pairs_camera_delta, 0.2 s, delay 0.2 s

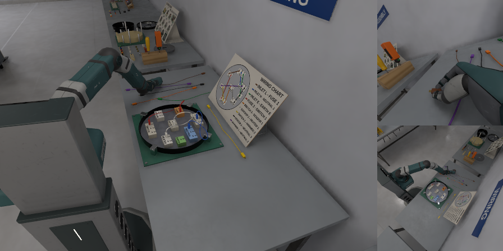R -232 -297 1497, -36 -18 92, 92 -27 30, 0, tips 14 36 124, 16 58 126, 7 44 66. Base. Camera 766, 0 -76 -65

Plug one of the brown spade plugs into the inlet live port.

position x=+27 y=-63 z=-77 rotation rx=-2.8 ry=+2.0 rz=+0.2 thumb thumb_x=+2 thumb_y=+9 thumb_z=-3 index index_x=+1 index_y=-9 index_z=-3 middle middle_x=+0 middle_y=+1 middle_z=-2 | base forward=+0 left=+0 turn_left=+0.0
